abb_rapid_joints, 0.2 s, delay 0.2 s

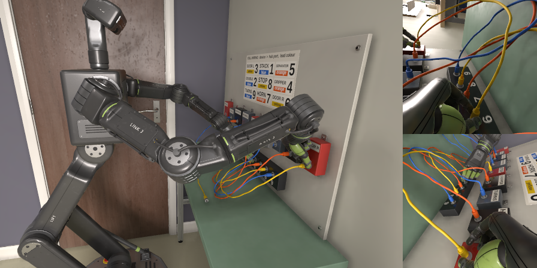R joints 58 44 -22 64 82 -83 -94, 622 -372 232, 55 -6 -84, 9 100 -1, 12, tips 15 28 124, 15 66 125, 6 43 74, -10 40 66, -23 39 60. L joints 83 16 -108 75 54 -18 -18, 622 -46 105, 69 -1 -72, 1 100 0, 0, tips 19 -38 124, 16 -59 125, 6 -45 63, -10 -42 56, -22 -42 51. Torso joints 447. Base. Camera 176 -890 497, 23 93 -29, 97 -24 2
T_ROB_R: MoveAbsJ [58.0,43.7,-22.1,64.2,82.4,-82.6,-94.4], vmax, fine, tool0;
T_ROB_R: g_MoveTo 11.7;
T_ROB_R: Set_thumb [15.2,27.8,124.3];
T_ROB_R: Set_index [15.1,65.9,125.4];
T_ROB_R: Set_middle [6.3,43.1,73.8];
T_ROB_R: Set_ring [-9.7,39.7,66.2];
T_ROB_R: Set_little [-22.9,38.8,59.6];
T_ROB_L: MoveAbsJ [82.8,16.3,-107.5,75.3,54.3,-18.3,-18.1], vmax, fine, tool0;
T_ROB_L: g_MoveTo 0.0;
T_ROB_L: Set_thumb [19.2,-37.6,124.0];
T_ROB_L: Set_index [16.3,-59.4,125.4];
T_ROB_L: Set_middle [6.2,-44.5,62.8];
T_ROB_L: Set_ring [-9.7,-42.0,56.4];
T_ROB_L: Set_little [-21.9,-41.8,51.1];
Set_torso [446.7];
Set_base [0.0,0.0,0.0];

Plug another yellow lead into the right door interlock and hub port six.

T_ROB_R: MoveAbsJ [58.6,43.3,-22.5,63.1,82.1,-82.7,-94.6], vmax, fine, tool0;
T_ROB_R: g_MoveTo 11.3;
T_ROB_R: Set_thumb [15.0,28.0,124.2];
T_ROB_R: Set_index [14.9,65.5,125.3];
T_ROB_R: Set_middle [6.2,43.3,74.0];
T_ROB_R: Set_ring [-9.8,39.8,66.2];
T_ROB_R: Set_little [-23.2,38.8,59.6];
T_ROB_L: MoveAbsJ [84.1,15.1,-109.6,72.1,58.4,-16.0,-20.5], vmax, fine, tool0;
T_ROB_L: g_MoveTo 0.5;
T_ROB_L: Set_thumb [19.0,-64.0,112.8];
T_ROB_L: Set_index [20.3,-34.3,113.3];
T_ROB_L: Set_middle [6.1,-45.5,62.8];
T_ROB_L: Set_ring [-9.8,-42.6,55.9];
T_ROB_L: Set_little [-21.5,-41.8,50.9];
Set_base [-0.1,0.0,0.0];
